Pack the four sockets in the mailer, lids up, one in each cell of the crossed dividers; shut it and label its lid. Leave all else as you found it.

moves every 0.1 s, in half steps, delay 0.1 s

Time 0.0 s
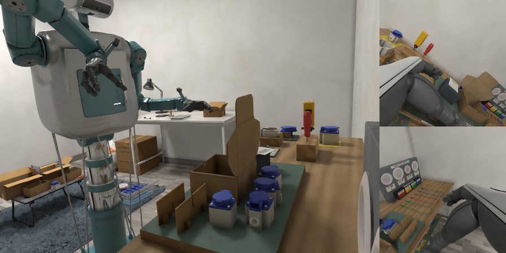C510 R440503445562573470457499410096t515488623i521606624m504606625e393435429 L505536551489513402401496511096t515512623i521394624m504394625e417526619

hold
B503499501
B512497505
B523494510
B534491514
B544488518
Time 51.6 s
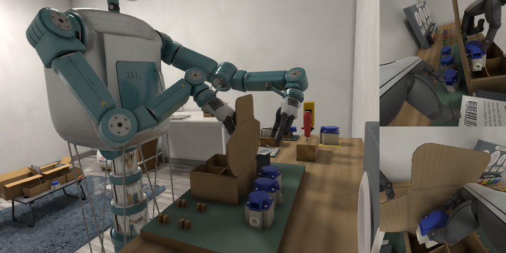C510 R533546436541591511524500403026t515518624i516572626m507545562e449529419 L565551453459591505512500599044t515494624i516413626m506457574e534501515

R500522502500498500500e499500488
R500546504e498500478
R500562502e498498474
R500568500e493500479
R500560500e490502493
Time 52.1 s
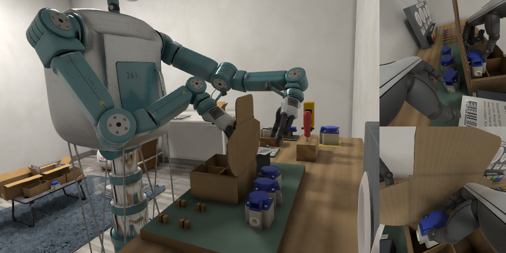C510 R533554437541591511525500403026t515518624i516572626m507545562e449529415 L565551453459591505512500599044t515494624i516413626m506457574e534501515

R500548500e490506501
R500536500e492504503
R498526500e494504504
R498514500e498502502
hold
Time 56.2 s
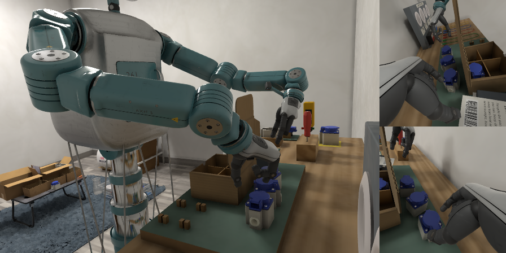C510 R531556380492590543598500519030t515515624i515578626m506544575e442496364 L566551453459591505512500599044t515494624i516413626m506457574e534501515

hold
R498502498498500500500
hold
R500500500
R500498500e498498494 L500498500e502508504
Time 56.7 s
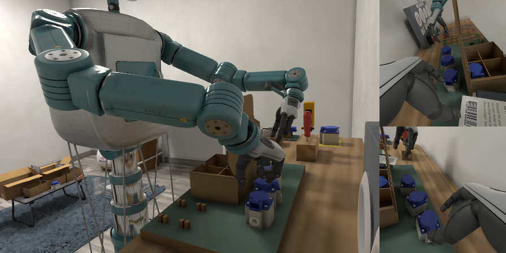C510 R532556380490590541597500522030t515515624i515578626m506544575e446496367 L565551453459591505512500599044t515494624i516413626m506457574e534501515

Re495504488 Le503518510
Re493512485 Le505528514
Re491516483 Le507532515
Re491520481 Le509536515
R500498500e491522481 Le511538513
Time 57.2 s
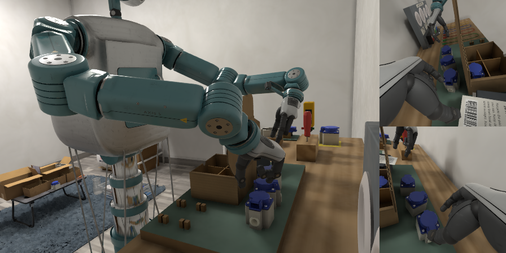C510 R532556380490591541597500522030t515515624i515578626m506544575e445498364 L565551453460591505512500599044t515494624i516413626m506457574e535506518

Re493520481 Le511538513
Re495518484 Le509532509
R500500500e495516488 L500500500e508528507
R500502500e497514492 L500502500e506520504
Re498510496 Le504512502
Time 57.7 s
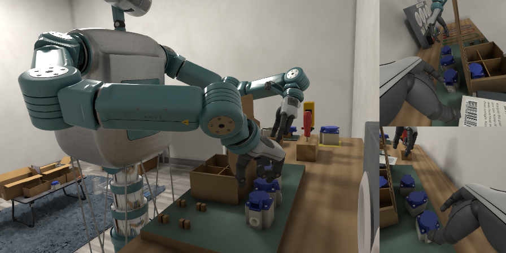C510 R532556380491591541597500522030t515515624i515578626m506544575e443504359 L565551453460591505512500599044t515494624i516413626m506457574e538515520

hold
hold
R509506517t500499500i500502500 L491506481500496504500
R519514535t500493500i500507500 L481512459501490510500
R520522533500498500500t500491500i500509500 L472518438501486514500
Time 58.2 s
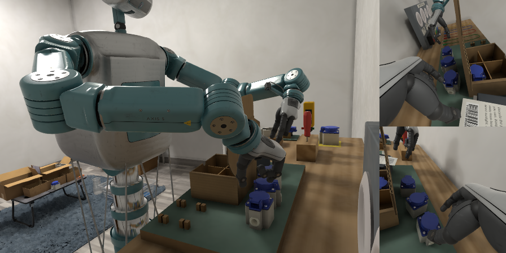C510 R533557382490591541597500522031t515515624i515579626m506544575e444505359 L564552450457590504509500600044t515494624i515413626m506457574e538517520

R513524521 L467522425501482516500
R505516510 L464522419501482516500
L465522423499482516500
R500502500 L474526446499486512500
L484530469500492506500
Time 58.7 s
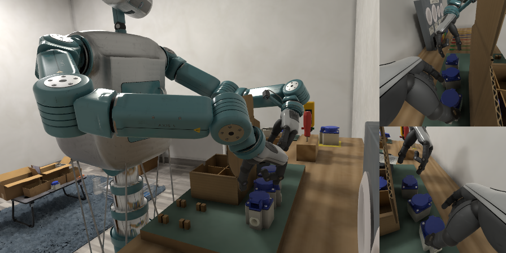C510 R536560386490591541597500523044t515506624i515587626m506544575e447507361 L555557430444583497494500600044t515494624i516413626m506457574e534519508

L495520486
hold
hold
hold
R500516500t500505500i500496500
R500530500
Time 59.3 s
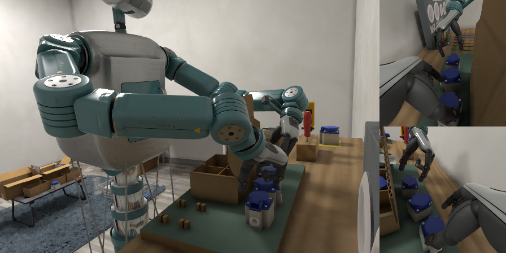C510 R536561386490591541597500523044t515506624i515587626m506544575e447508361 L554561427443582495492500600044t515494624i516413626m506457574e532520504

R500536500500498500500t500505500i500496500
R500530500t500504500i500495500 L500500500500500502500
R498520500t500504500i500495500
Ri500495500
Rt500503500i500495500
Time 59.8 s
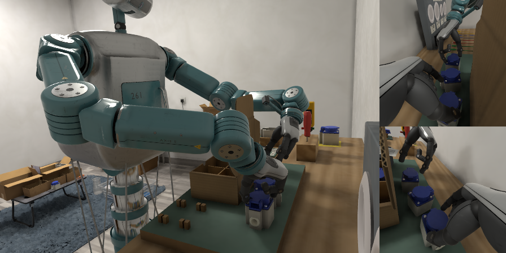C510 R536568386490590541597500524034t515513624i515580626m506544575e448511364 L554561427443582495492500600044t515494624i516413626m506457574e532520504

Rt500503500i500495500
Rt500504500i500495500
Rt500504500i500495500
Rt500505500i499500500
Rt500503499i500496499
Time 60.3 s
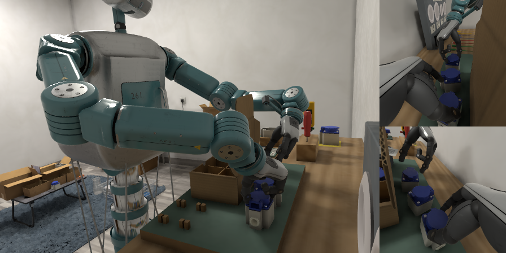C510 R536568386490591541597500524029t515516625i515575626m506544575e448511364 L554561427442582495492500600044t515494624i516413626m506457574e532520504

Rt500510499i501488498m500500497
R500496500t501517497i502480496
R496476500t501519496i502480495m500500497
R486454499t502521496i503479495m500500497
R454446495500502500500m500500497e447468462
